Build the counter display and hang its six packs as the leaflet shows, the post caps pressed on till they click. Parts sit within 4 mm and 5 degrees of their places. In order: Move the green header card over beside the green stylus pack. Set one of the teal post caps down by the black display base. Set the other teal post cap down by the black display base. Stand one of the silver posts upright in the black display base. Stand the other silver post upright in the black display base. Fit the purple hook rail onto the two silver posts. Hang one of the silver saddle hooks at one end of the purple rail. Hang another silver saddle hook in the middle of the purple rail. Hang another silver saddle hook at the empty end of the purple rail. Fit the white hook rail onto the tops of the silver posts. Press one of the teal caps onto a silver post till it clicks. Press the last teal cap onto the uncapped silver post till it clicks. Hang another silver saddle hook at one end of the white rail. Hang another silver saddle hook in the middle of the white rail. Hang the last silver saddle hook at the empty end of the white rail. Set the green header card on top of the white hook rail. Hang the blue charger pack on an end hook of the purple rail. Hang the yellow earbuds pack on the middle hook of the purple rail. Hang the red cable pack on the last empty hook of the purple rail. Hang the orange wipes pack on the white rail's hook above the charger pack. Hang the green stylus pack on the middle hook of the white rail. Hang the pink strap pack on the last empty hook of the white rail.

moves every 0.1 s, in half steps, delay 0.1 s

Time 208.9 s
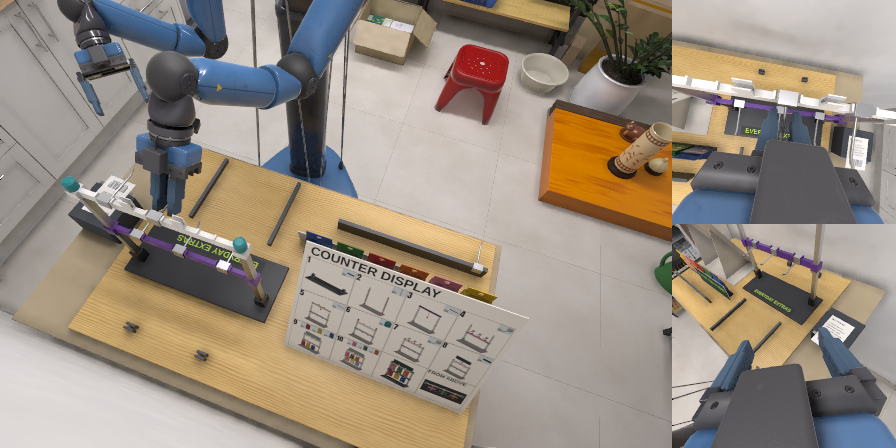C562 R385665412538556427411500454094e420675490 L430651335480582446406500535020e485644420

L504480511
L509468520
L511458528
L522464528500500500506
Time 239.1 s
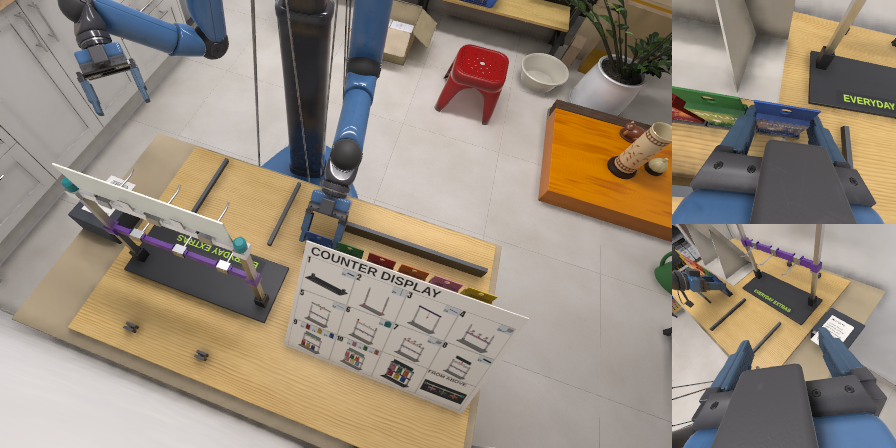C562 R385665412538556426411500454094e420675490 L499711347473562426406500534072e529675469

hold
L500498500500500500497
hold
L500500500498500501497
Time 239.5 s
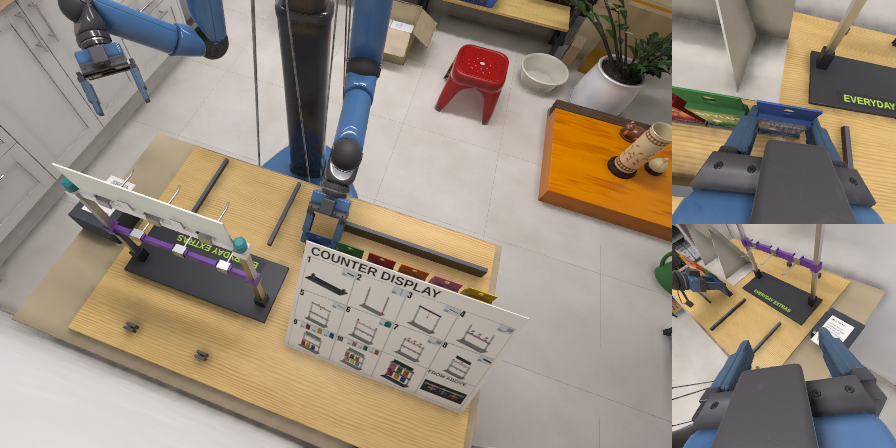C562 R385665412538556426411500454094e420675490 L499711347473562426406500534066e529675469

hold
hold
hold
hold
L500488500
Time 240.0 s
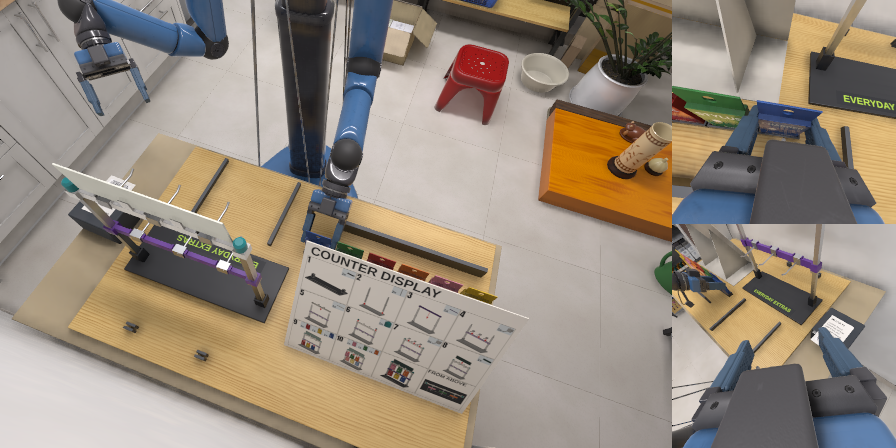C562 R385665412538556426411500454094e420675490 L499711347473561426406500534064e529675470

L501474502
L503464508
L506464519
L508468535
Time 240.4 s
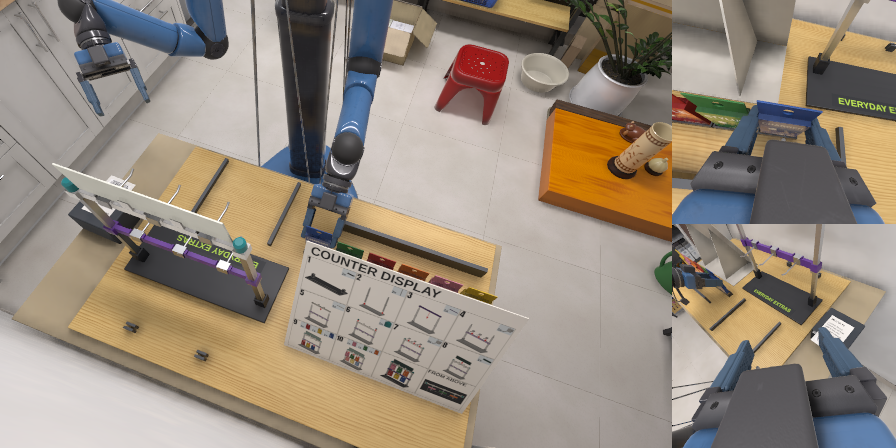C562 R385665411538556426411500454094e420675490 L500705348473561426406500534064e529675470

L505474545
L481480538
L453486522
L422490514
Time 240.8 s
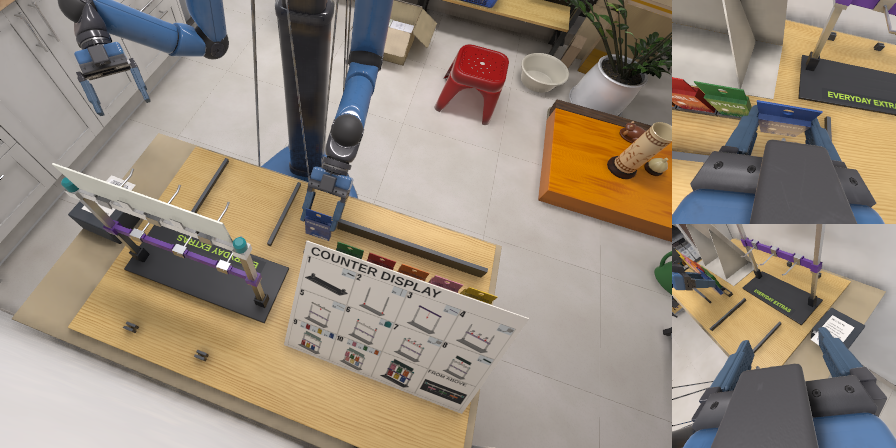C562 R385664412538556426411500454094e420675490 L498700357473561426406500534064e530675477

L401488508
L395488508
L393486509
L392488511
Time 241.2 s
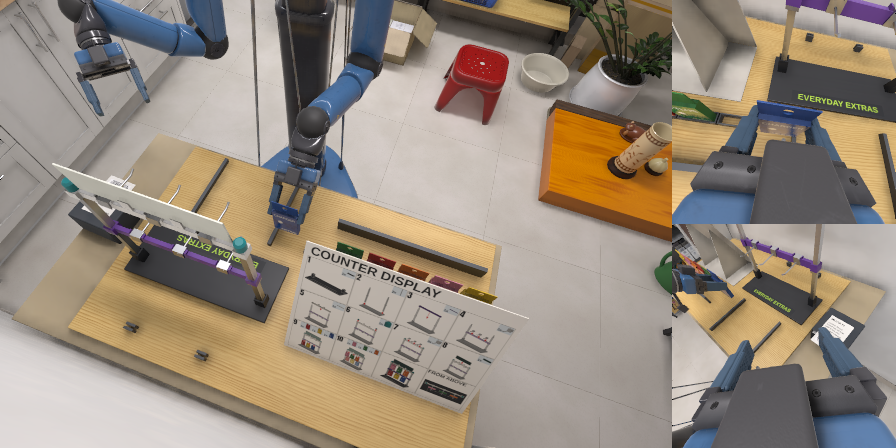C562 R385665411538556426411500454094e420675490 L476697359474561426406501534064e529675473

L391488509
L391488509
L393486509
L394488510
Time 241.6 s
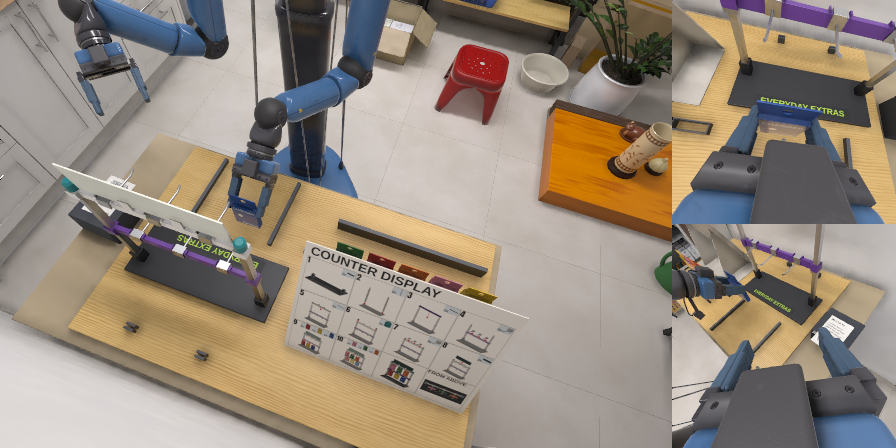C562 R385665412538556426411500454094e420675490 L452695362474561426406501534064e522675464

L394488510
L394486510
L395488508
L406490504
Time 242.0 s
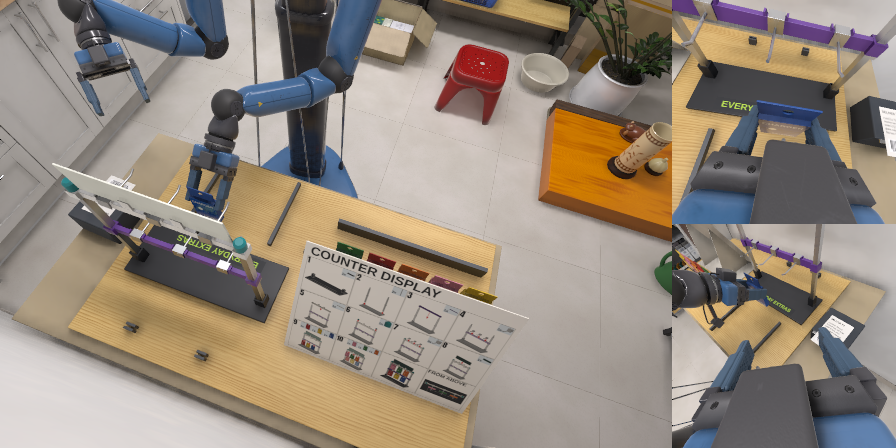C562 R385665411538556426411500454094e420675490 L429692364474561426406501534064e509671456

L423494496
L447498482501500502500
L469502470
L483506470
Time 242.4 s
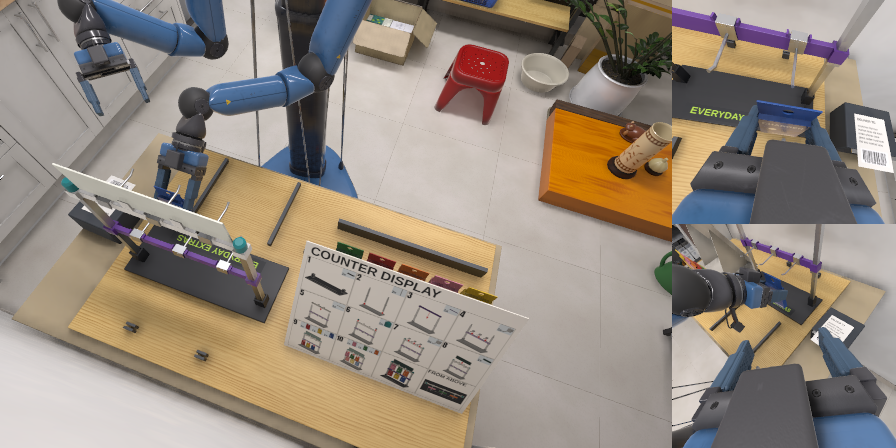C562 R385665412538556426411500454094e420675490 L413691362473561425406500534064e496666451

L491506473
L497504484
hold
hold
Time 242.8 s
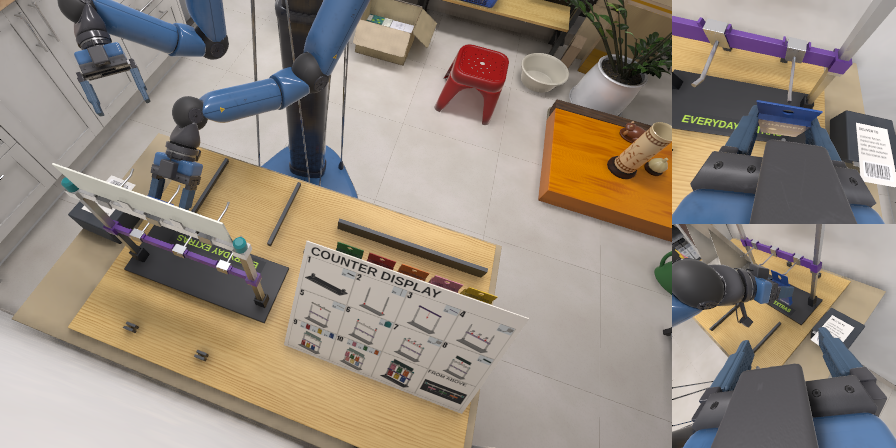C562 R385665411538556426411500454094e420675490 L411693357473561426406500534064e492663447

hold
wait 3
L499500496
L495500491498500501500
L494502487
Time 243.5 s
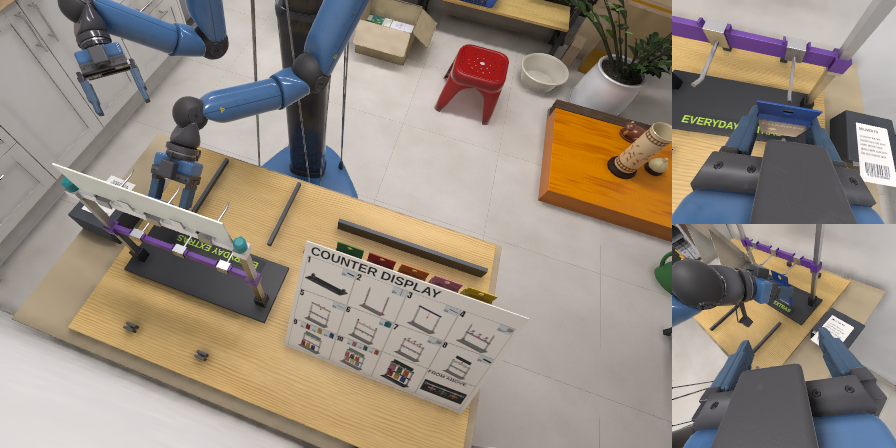C562 R385665411538556426411500454094e420675490 L411693357473561426406500534064e492663447

L495504485
L494502483
L496504480
L495504479
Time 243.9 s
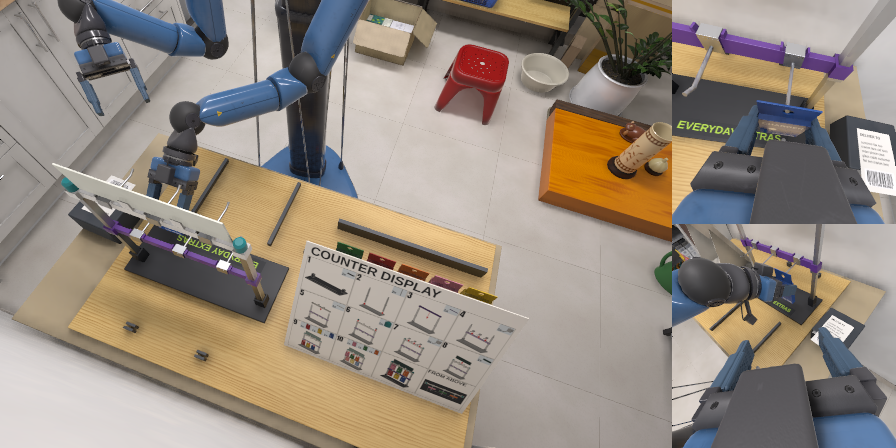C562 R385665411538556426411500454094e420675490 L410693354473561425406500534064e490662445

L492500477
L492500475
L492498475
L494500481
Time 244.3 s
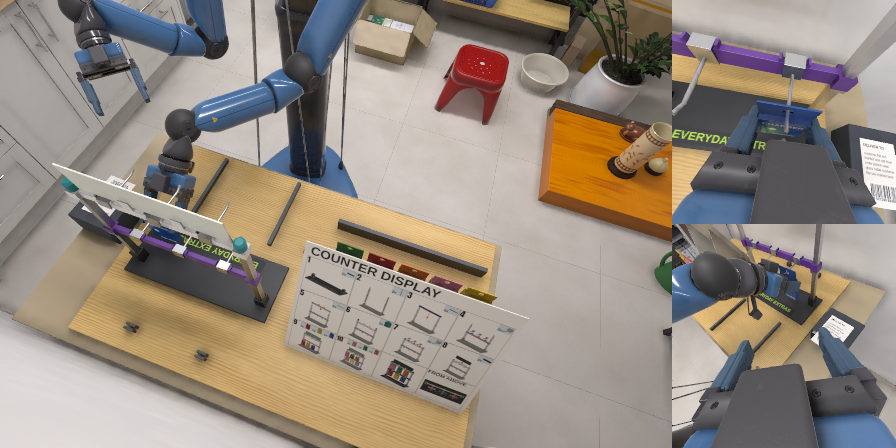C562 R385665412538556426411500454094e420675490 L408694348473561425406500534064e488659441

L496502487
hold
L499500498
hold
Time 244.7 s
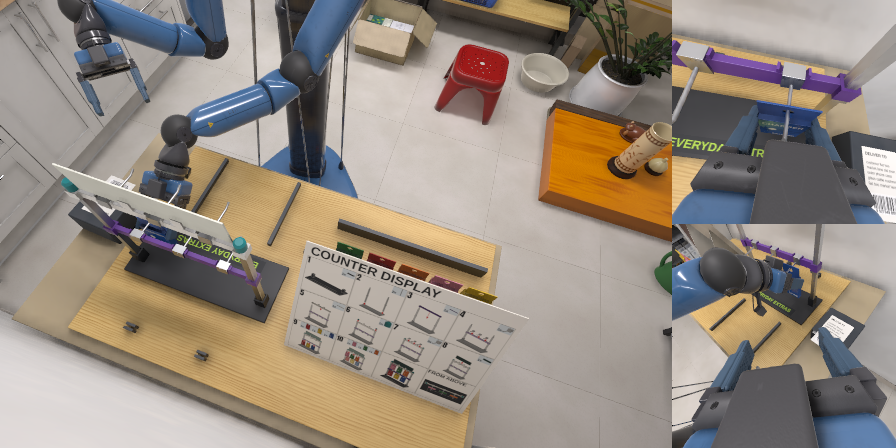C562 R385665411538556426411500454094e420675490 L407694345473561425406500534064e486657439

hold
hold
L500500500500500500513
hold
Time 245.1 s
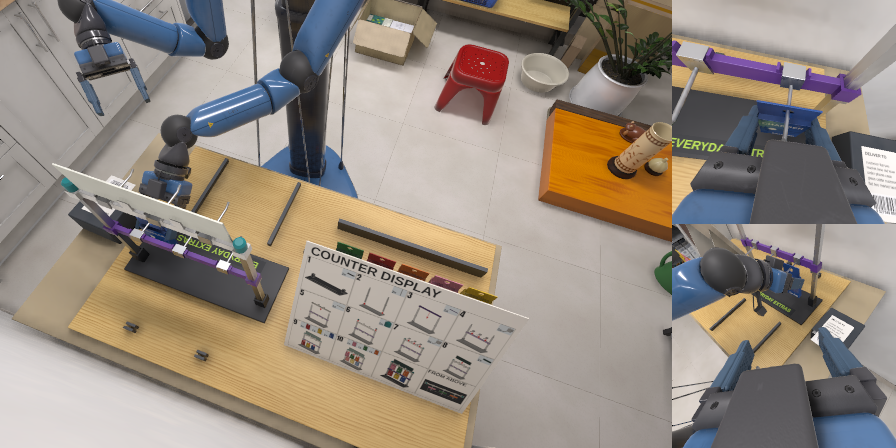C562 R385665412538556426411500454094e420675490 L407694345473561425406500534064e486657439

hold
hold
hold
hold
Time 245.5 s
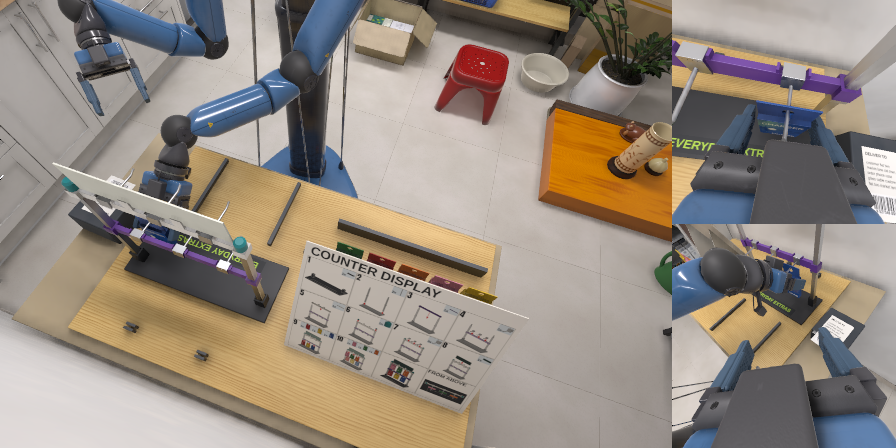C562 R385665412538556426411500454094e420675490 L407694345473561425406500534077e486657439

L503498508
L506494519
L511490534
L517488549
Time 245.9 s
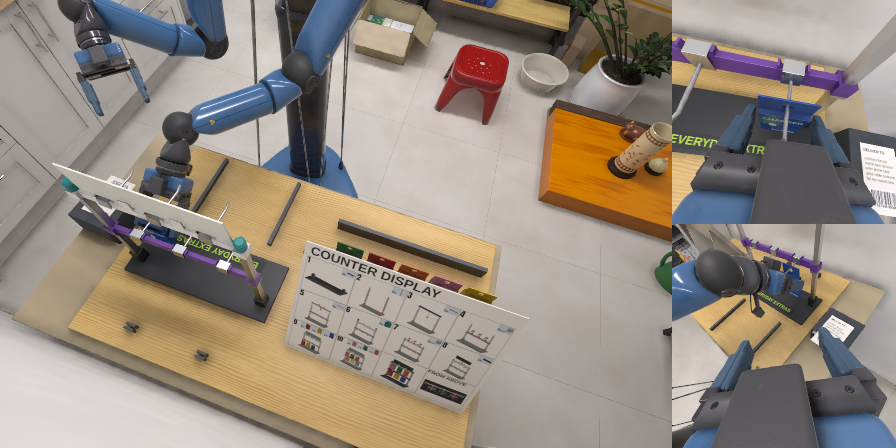C562 R385665411538556426411500454094e420675490 L408694348473561425406500534077e487658440

L524486553500500500497
L536486545
L555490526
L579494503
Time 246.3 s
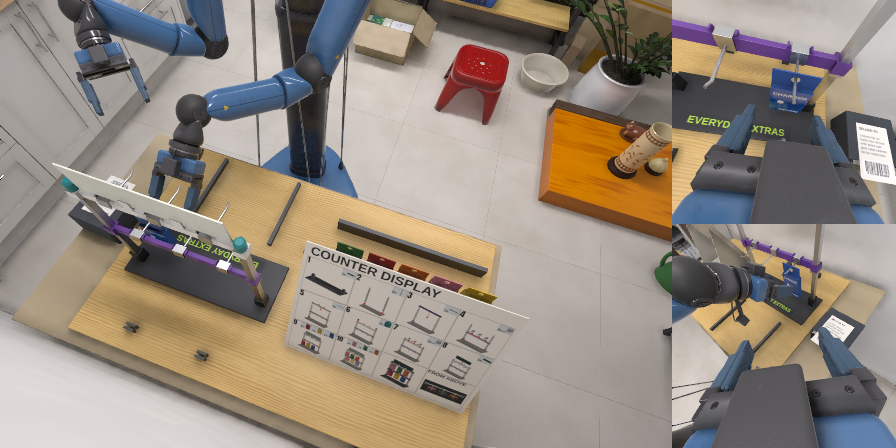C562 R385665412538556426411500454094e420675490 L415691358473561425406500534075e494664448

L598498490500500500497
L605498486
L607498485
L607496487
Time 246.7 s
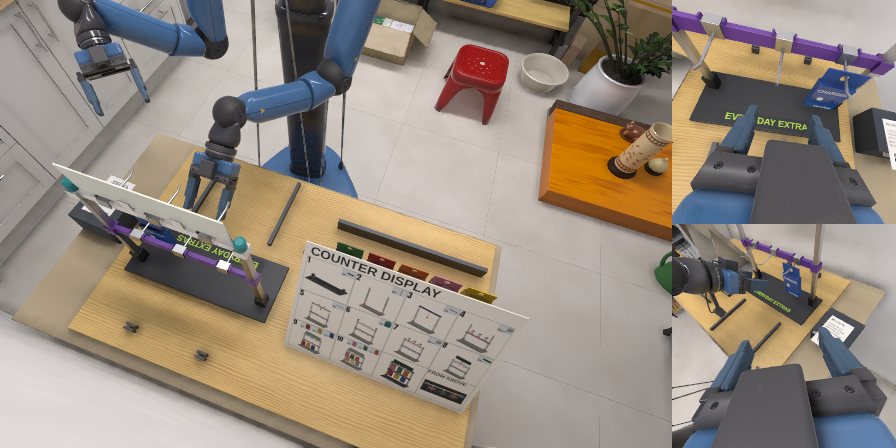C562 R385665411538556426411500454094e420675490 L436690356472561426406500534071e507670453

L606496488
L607498487
L607500485
L607502485
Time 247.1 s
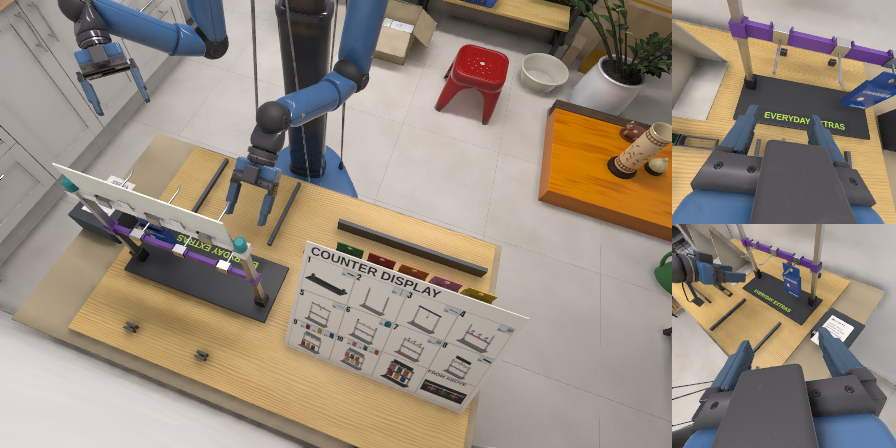C562 R385665412538556426411500454094e420675490 L460689353472561426406500534071e519674459

L607502485
L607502485
L606502483
L606504483
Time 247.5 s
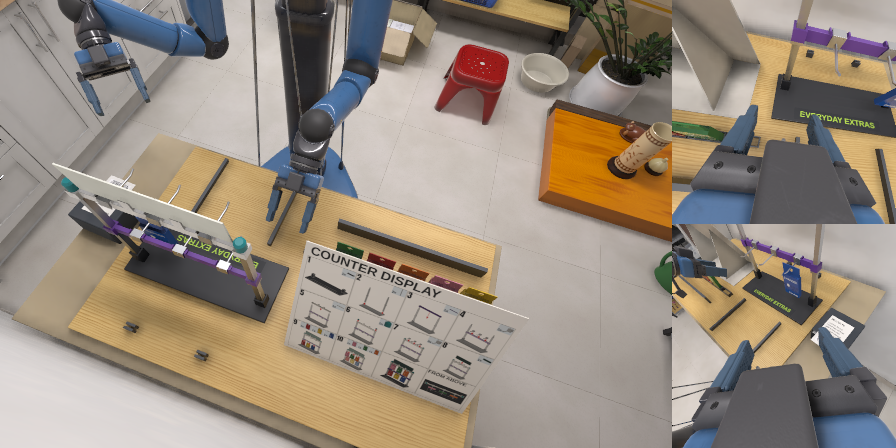C562 R385665412538556426411500454094e420675490 L484690349472561426406499534071e526675465

L606504483
L607506485500498500500
L606506483
L606506483
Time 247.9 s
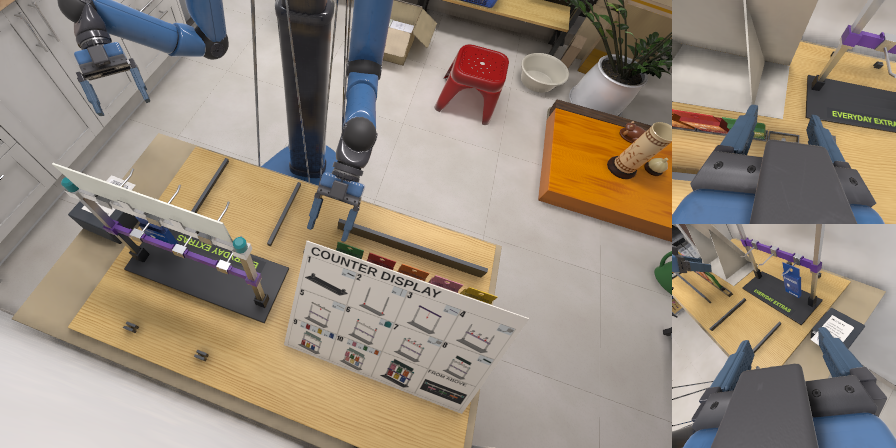C562 R385665412538556426411500454094e420675490 L507691345472561425406499534071e529675466

L606504483
L608506483
L608506483
L606506481
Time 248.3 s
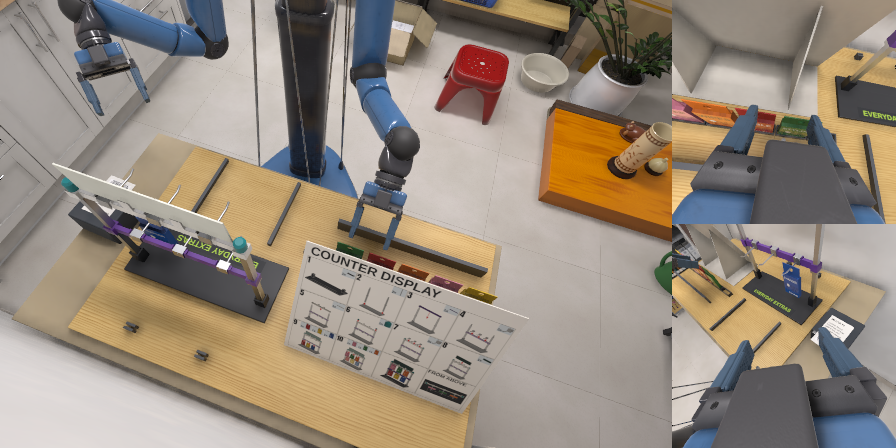C562 R385665412538556426411500454094e420675490 L531692341472560425406499534071e531675462

L606508481
L606510481
L605510479
L605512479
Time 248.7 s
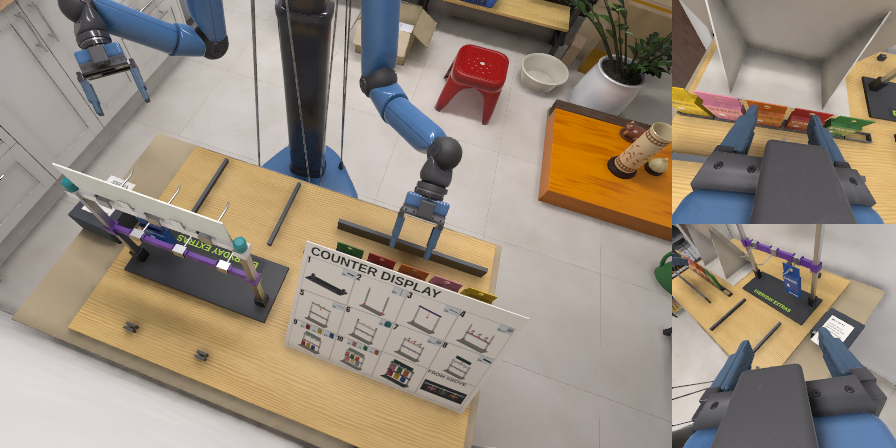C562 R385665412538556426411500454094e420675490 L555694336472560425406499534071e537673453

L605512479
L605514479501498497500
L604514478
L602514478
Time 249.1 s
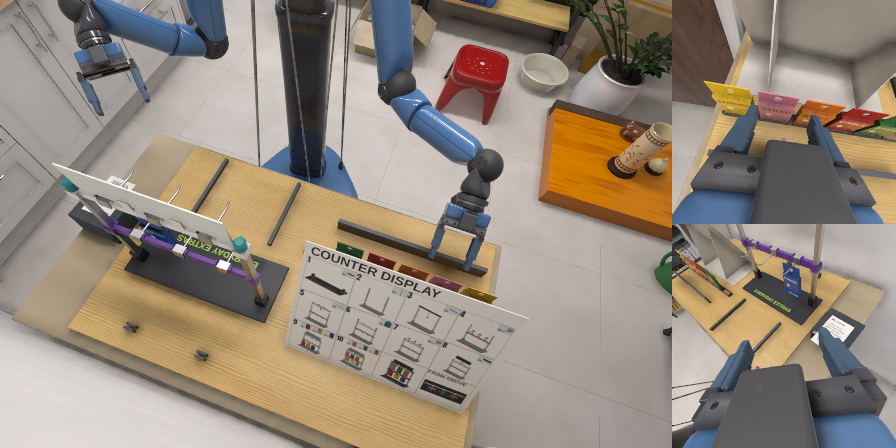C562 R385665411538556426411500454094e420675490 L578697331473561425406500534071e548668443

L591516476
L567520473
L539522472
L514520474
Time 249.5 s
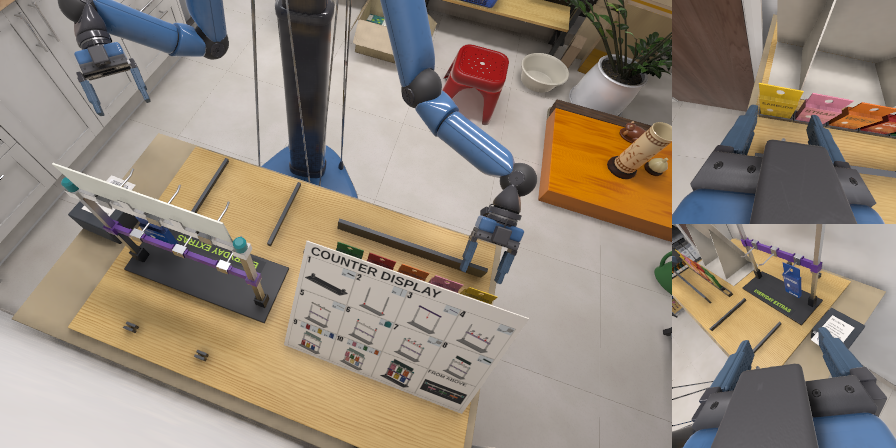C562 R385664411538556426411500454094e420675490 L595701325473561425406500534071e561659432

L500514481
hold
hold
hold
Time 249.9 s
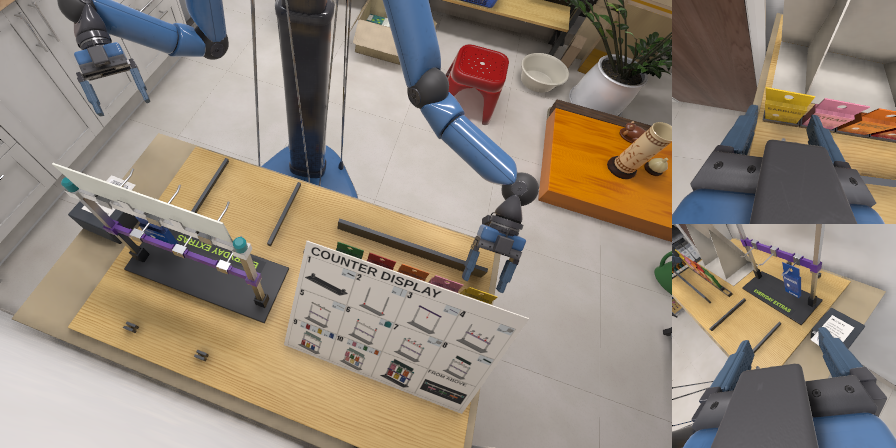C562 R385665411538556426411500454094e420675490 L596704321474561425406500533071e564656428

hold
hold
hold
hold
L497508492
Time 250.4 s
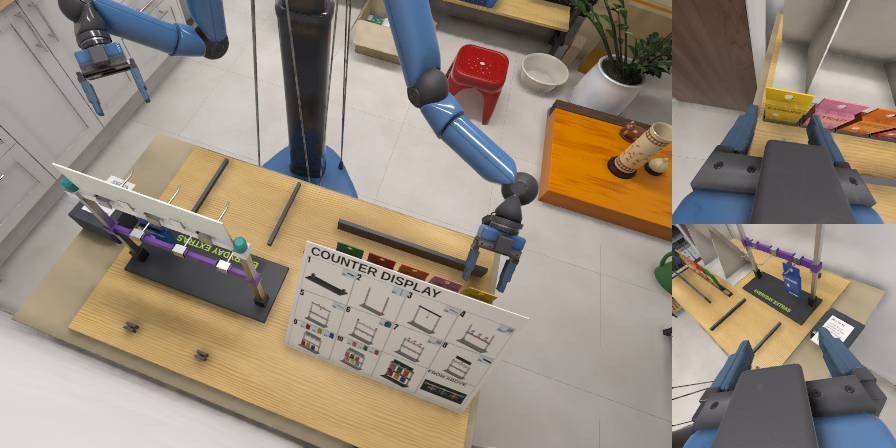C562 R385665411538556426411500454094e420675490 L596704321474561425406500533071e563656428

L495514485
L494516481502502499500
L493514479
L493516479500500500500
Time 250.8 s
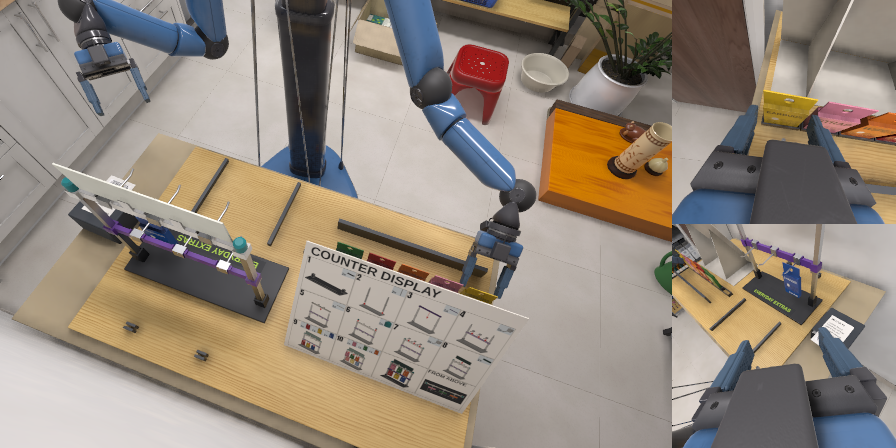C562 R385665412538556426411500454094e420675490 L595707318473562426406500534071e564653425

L494516481
L493512485
L496508489
L498506494
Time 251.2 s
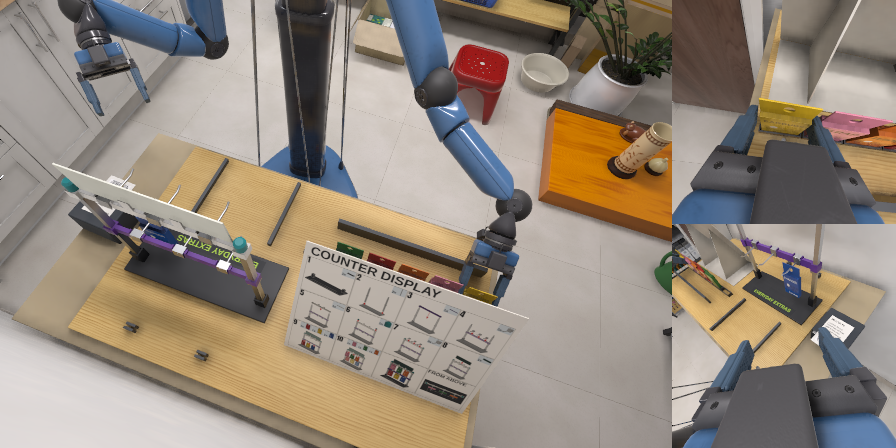C562 R385665411538556426411500454094e420675490 L593710314473561426406500534071e566649421

hold
hold
L500498500500500500497
L500498500500500500496
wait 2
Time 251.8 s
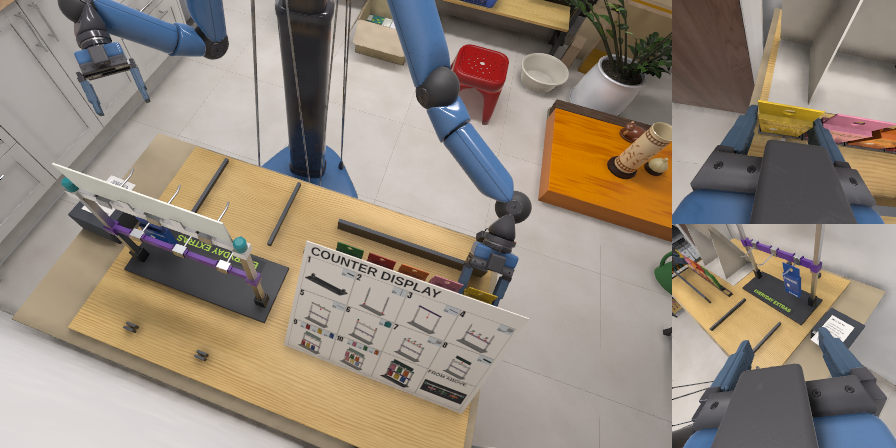C562 R385665412538556426411500454094e420675490 L593711313473562426406500534071e566648419

L501500502500500500497
hold
L500500500500500500497
hold
hold
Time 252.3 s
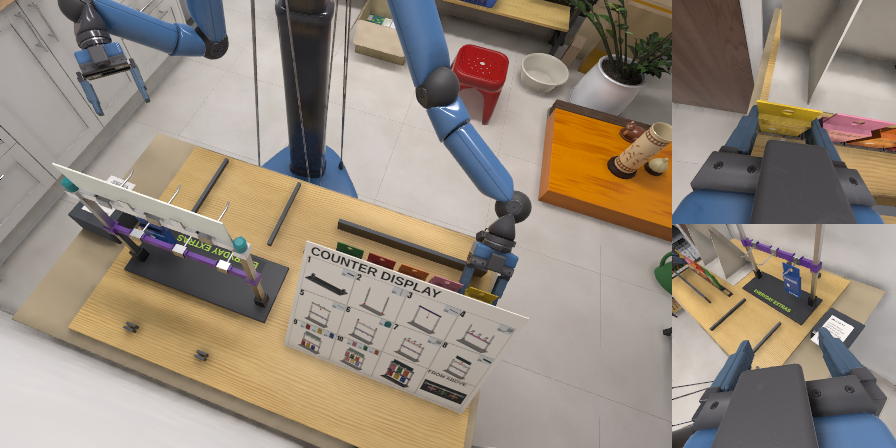C562 R385665412538556426411500454094e420675490 L593711314473562426406500534065e566648419

hold
L500488500
L501476502
L501468508
L504464518
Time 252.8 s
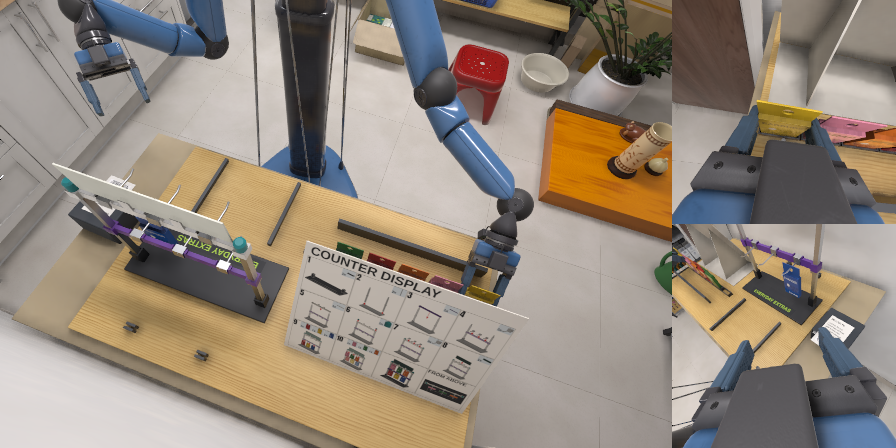C562 R385665411538556426411500454094e420675490 L593707314473562426406500534064e565650421

L509466533
L507472546
L488482546
L460488539
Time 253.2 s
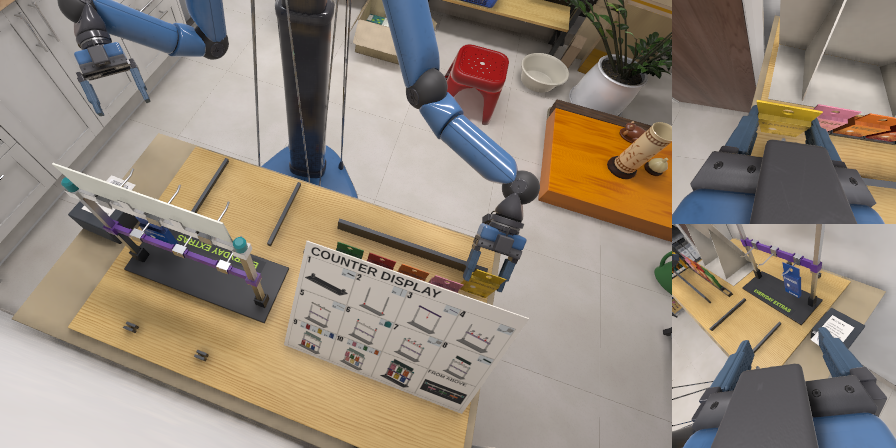C562 R385665411538556426411500454094e420675490 L594701322474562426406500534064e563656428

L432490536
L410492534
L402492535
L402490535499500503500
